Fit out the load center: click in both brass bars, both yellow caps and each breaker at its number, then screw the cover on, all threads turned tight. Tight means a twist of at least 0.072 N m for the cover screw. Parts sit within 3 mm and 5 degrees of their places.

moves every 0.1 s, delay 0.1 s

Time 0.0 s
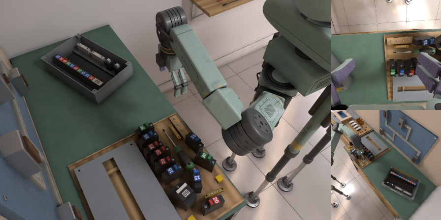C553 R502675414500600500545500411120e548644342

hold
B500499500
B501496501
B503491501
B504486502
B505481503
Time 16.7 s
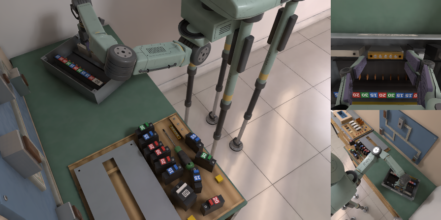C553 R415710497500600500580500440082e460656419

R527476462500474500500e532495470
R532483457500469499500e537502465
R534491454500466499500
R536495452500465499500
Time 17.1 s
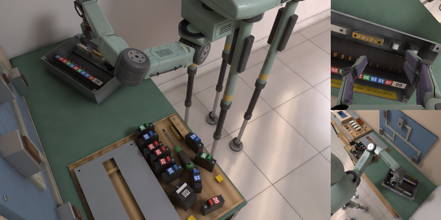C553 R425701483500600500595501469079e473653408

R537497452500465500500
R538499452500465499500
R539500452500465499500
R538501454500465499500
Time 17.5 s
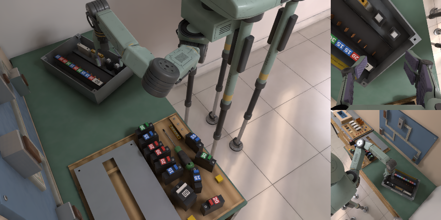C553 R442699462499600500597501524079e504651392

R539501454500465499500
R539500453500465499500
R540500453500465499500
R540500454500464499500
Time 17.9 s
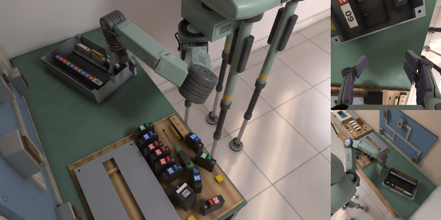C553 R455700445499600501578500562079e526651389

R539501455499465499500
R540500455499465499500
R540500456500466499500
R540500457500466500500
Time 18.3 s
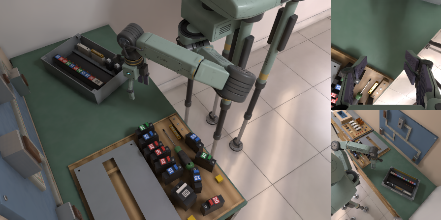C553 R472700426500600500539500592079e555654393

R541500456500465500500e555498533
R540500457499466499500e549493536
R541501458499466499500e541495535
R540502459499467499500
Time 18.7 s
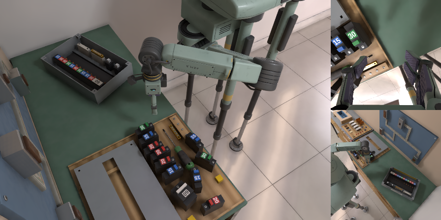C553 R488700409499600501490499600079e578655405

R533504466500473499500
R523509476500481500500
R512511488499490500500
R504506496
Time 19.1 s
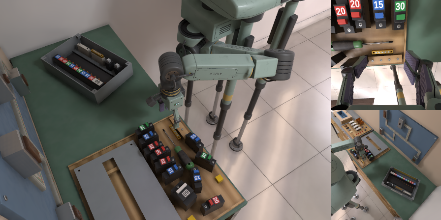C553 R502702395499600501453499588079e589656415

hold
hold
R500507499500500500500
R501516499
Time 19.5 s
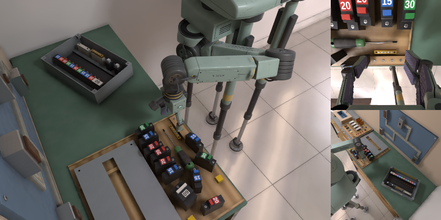C553 R503703394500600500450500587079e590657416

R501529500
R501537501
R500538500
R500534500
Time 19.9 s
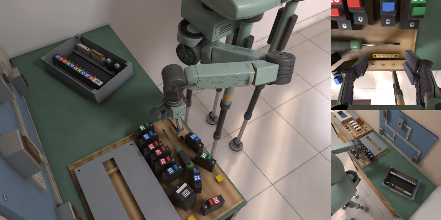C553 R504716394500600500450500587079e591663415

R500525500500500500500
R500515500
R500506500
hold
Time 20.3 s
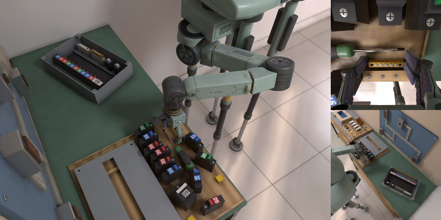C553 R504724394500600500450500587079e592666414

R500500500
R500500500500500500485
hold
hold
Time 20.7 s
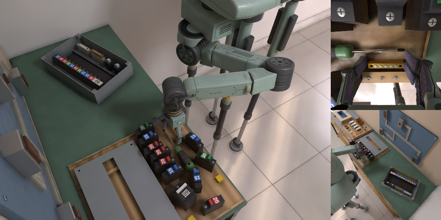C553 R504725394500600500450500587078e592666414

hold
hold
hold
hold
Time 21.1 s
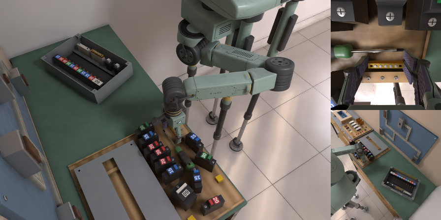C553 R504725394500600500450500587073e592666414

hold
R500498500
R499490501
R496481504
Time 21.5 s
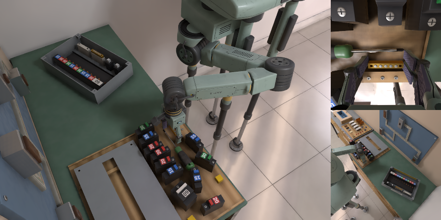C553 R504724394500600500450500587073e592666414

R488471512500499500500
R479465521500497500500
R471468529500497500500
R465474535501497500500
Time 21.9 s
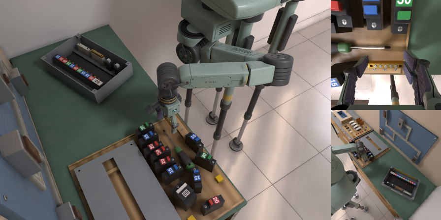C553 R498712400500600499448500585073e588659413

R462482538501496500500e463486475
R462486539501496500500e457498468
R461490540500496500500e452499468
R461493541500496500500e447497471
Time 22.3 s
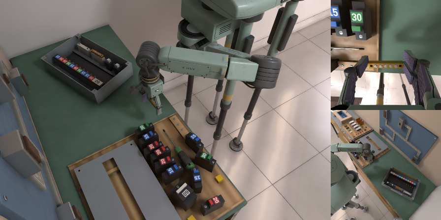C553 R482705415500600500444500583073e574653403

R461495541501496500500e442497475
R461496540501496501500e438501477
R460497541501496501500e433504479
R461499541500497501500e433500487
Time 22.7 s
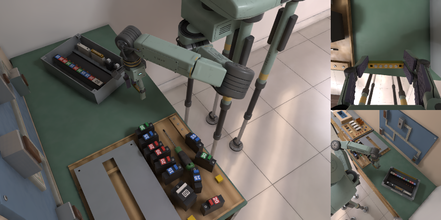C553 R464703434501600500438500579073e543651391

R461500541500497501500e432500493
R462500541500496501500e433499500
R461500541501496500500e431503504
R461500541501496500500e433503509
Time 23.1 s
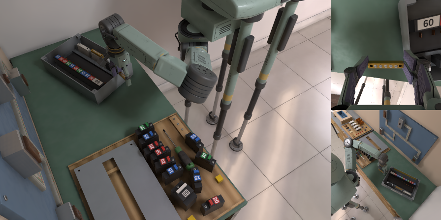C553 R448703451501600500434501575073e514651390

R462500541500496501500e434508513
R463500541500496501500e438508518
R462500542500496501500e444501524
R462500541500496501500
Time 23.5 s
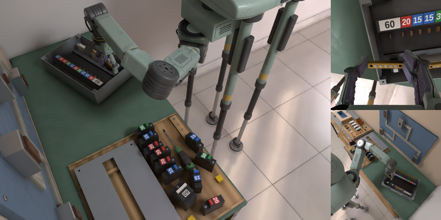C553 R435703466501600500431501572073e493653395

R462499541500496501500e451501530
R462500542501496501500e450510532
R461501542501496501500e454508535
R462500541500496501500e461501538
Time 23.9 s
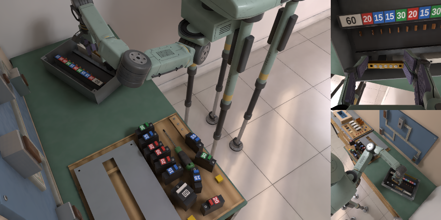C553 R420703484501600500427501568073e472653408

R462499542500496501500
R462500542500496501500
R463501540501497501500
R465502539501497501500
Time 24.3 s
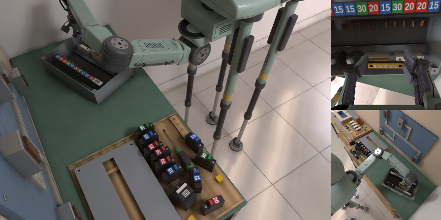C553 R402703503501600500423501563073e453653430

R473507529
R483511517500498502500
R491508506
hold
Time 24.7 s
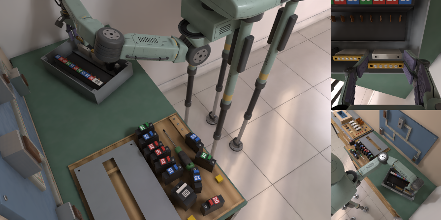C553 R395706512500600500421500561073e448655440

R499500499
hold
hold
hold
R500507499
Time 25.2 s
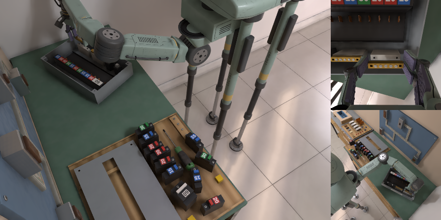C553 R394706512500600500421500561073e448655440

R500513499
R500517499
R501515500
R501513500
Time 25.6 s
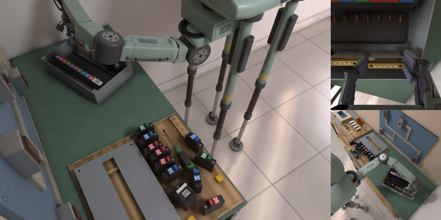C553 R394712512500600500421500561073e447658439

R500512500
R500512500
R500516500
hold
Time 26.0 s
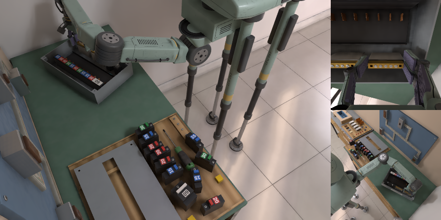C553 R394714512499600501421499561073e447659438

R500513499499501499500
R500508499
R500503499
R500499499
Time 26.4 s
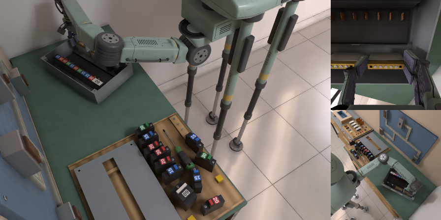C553 R394714512500600500421500561073e447659438

R500496499
R500495499
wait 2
R500495499500501500510
R500495499500501500509
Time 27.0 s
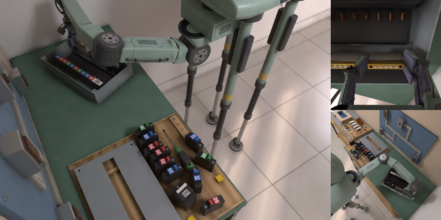C553 R394714512500600500421500561073e447659438

hold
hold
hold
hold
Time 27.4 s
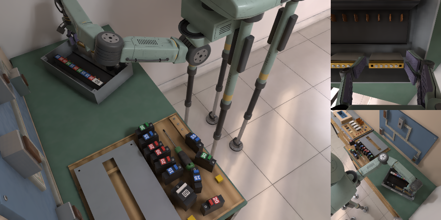C553 R394713512500600500421500561082e447658438

R501495499
R503486497500501500500
R510476489500504500460
R521471477500508500460
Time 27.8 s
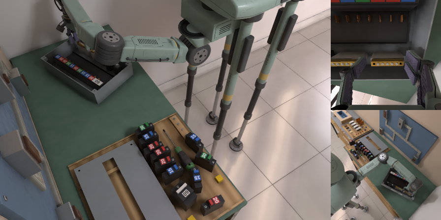C553 R395709511500600500422500562082e448657438

R531474465500511500460e523491464
R536481460500513499460e528496458
R539488456499515499461e531500456
R540493456499515499500
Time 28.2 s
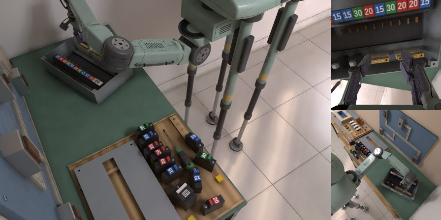C553 R408700497499600500433499574059e457653425

R540497455500515499500
R540499454500515499500
R540500456500515499500
R540501456500515499500e541518464
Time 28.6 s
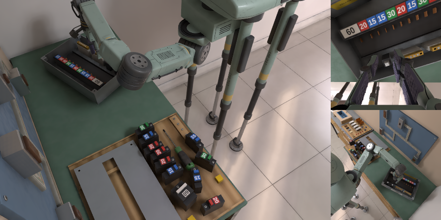C553 R426698476499600500452499588032e477656403

R540501455500515499500e550511466
R541501454499515499500e556505470
R541500455499515499500e563499475
R540500456500515499500e566500480
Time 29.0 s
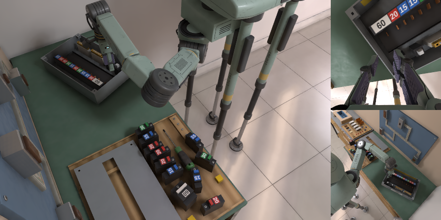C553 R441698460499600500469500595032e493659393

R539500455500515499500e570498486
R540500455500515499500e571499492
R540500455499515499500e571501497
R540501456499515499500e573501503
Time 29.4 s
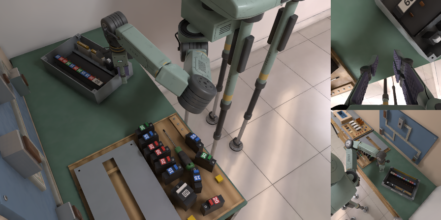C553 R457698442499600500490500600032e521659386

R540500456500515499500e574496512
R540500455500515499500e573496518
R540500455500516499500e567499522
R540500456500516499500e562498527
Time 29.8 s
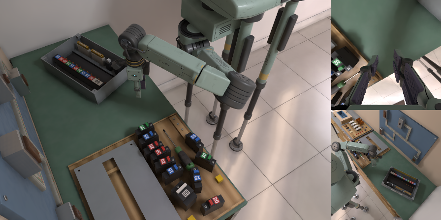C553 R473698424499600500512500599032e552659390

R540500456499515499500e555499529
R540500455499515500500e550498532
R540500455500515500500e544496533
R540500454500515499500e536501528
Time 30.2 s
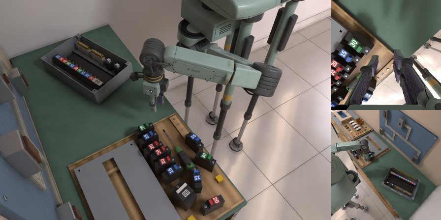C553 R490699406499600501533500594032e575660401

R539500456499515499500e529501525
R539501456499515500500e524497526
R540500456499515500500e519496523
R539500456499515499500e515497519
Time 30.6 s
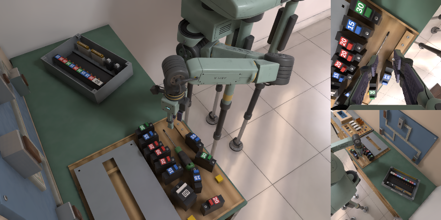C553 R509699385500600501554500584032e591659416

R538500455499515499500e510496514
R538500455499515500500e507503507
R539500455499515500500e505502505
R539501455499515500500e502498504
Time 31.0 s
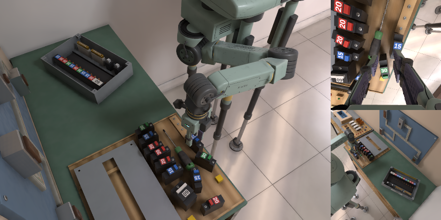C553 R523698369499600501569500572032e594659419

R539500455499515499500e499499500
R539501455499515499500
R532505463499513499500
R522510473499509500500
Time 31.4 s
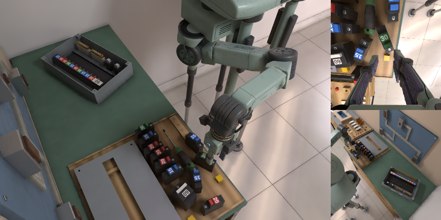C553 R539699351500600500582500557032e594660419

R511511485499505500500
R503507493
hold
R499500500500500499500
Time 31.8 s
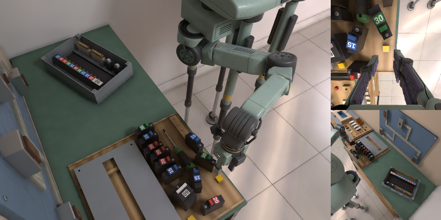C553 R543702346499600500586501551032e594664418

hold
hold
R499506500e501494504
R500515500e502492506
